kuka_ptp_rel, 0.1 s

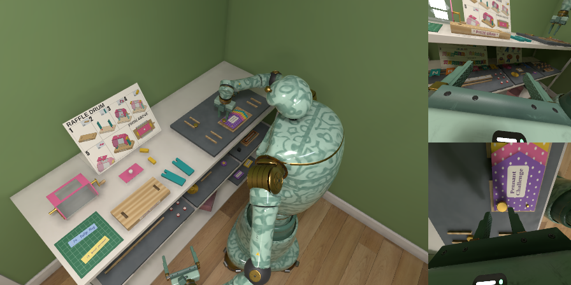R joints 73 49 -71 108 -145 115 106, 470 -239 79, 3 0 -100, -100 -3 -3, 36. L joints -25 43 22 61 -58 99 -156, 282 505 -25, 77 -64 -7, -64 -77 -4, 110. Torso joints 304. Base. Camera 10 786 1132, 29 -59 -75, -87 -49 4

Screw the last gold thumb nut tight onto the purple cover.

R: PTP_REL {A1 1.27, A2 -0.04, A3 -1.20, A4 1.16, A5 -0.35, A6 -2.39, A7 -6.52}
